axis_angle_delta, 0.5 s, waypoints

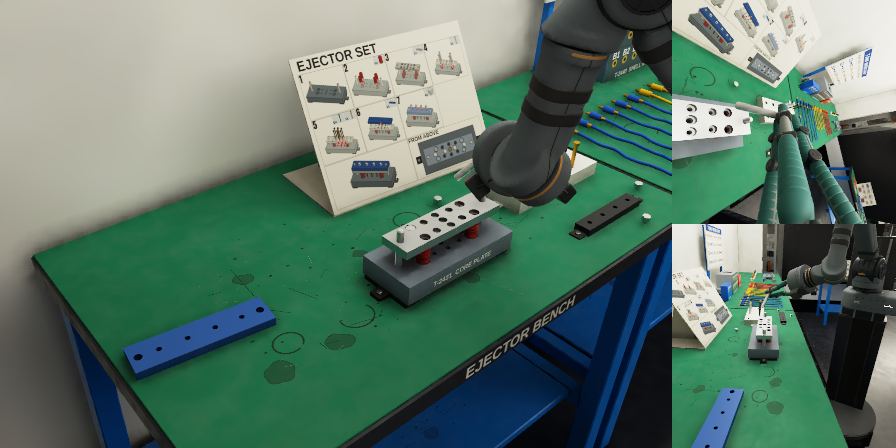R 382 -351 206, -23 -89 -40, 12 -43 89, 14. Base. Camera 790 575 722, -13 -82 -56, -99 16 0

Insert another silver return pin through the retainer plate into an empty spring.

position: 1.0 0.5 0.2; rotation: -0.16 0.94 0.31 17.5; gripper: 0.8
base: 0.0 0.0 0.0
